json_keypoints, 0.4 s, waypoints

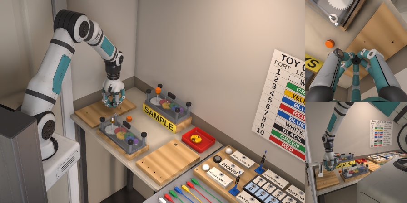R 617 38 868, 0 0 -100, 58 81 0, 19, tips 0 -18 145, 18 -6 146, 10 14 146, -10 14 145, -16 -5 146. Base. Camera -640 -737 1928, 75 34 -58, 45 -89 7
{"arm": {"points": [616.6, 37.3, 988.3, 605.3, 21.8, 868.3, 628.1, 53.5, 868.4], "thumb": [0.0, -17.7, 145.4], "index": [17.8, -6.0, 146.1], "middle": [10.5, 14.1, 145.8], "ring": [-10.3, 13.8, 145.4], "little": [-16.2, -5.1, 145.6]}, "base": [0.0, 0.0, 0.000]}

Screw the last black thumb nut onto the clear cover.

{"arm": {"points": [590.1, 16.3, 1021.6, 592.5, 3.9, 901.7, 588.1, 27.6, 901.6], "thumb": [0.0, -9.7, 141.4], "index": [4.8, -1.0, 139.1], "middle": [2.4, 3.1, 138.8], "ring": [-2.3, 3.8, 138.3], "little": [-3.1, -2.2, 138.5]}}
